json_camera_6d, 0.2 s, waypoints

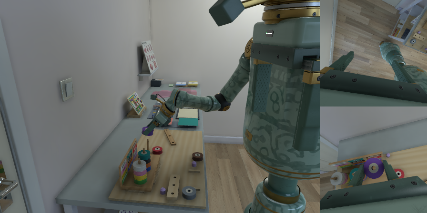R -57 108 1033, -65 68 34, 15 -32 94, 52. L 154 15 294, 3 95 31, 1 -32 95, 110. Base. Camera 611, -3 -95 -31
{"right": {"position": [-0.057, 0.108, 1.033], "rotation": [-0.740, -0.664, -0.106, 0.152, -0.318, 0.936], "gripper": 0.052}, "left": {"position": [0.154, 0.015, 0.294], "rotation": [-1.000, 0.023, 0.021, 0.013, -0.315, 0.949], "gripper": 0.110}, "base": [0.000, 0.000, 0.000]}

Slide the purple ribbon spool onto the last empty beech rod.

{"right": {"position": [-0.056, 0.115, 1.035], "rotation": [-0.739, -0.665, -0.108, 0.150, -0.319, 0.936], "gripper": 0.043}, "left": {"position": [0.155, 0.015, 0.293], "rotation": [-1.000, 0.021, 0.021, 0.014, -0.314, 0.949], "gripper": 0.110}, "base": [0.000, 0.000, 0.000]}
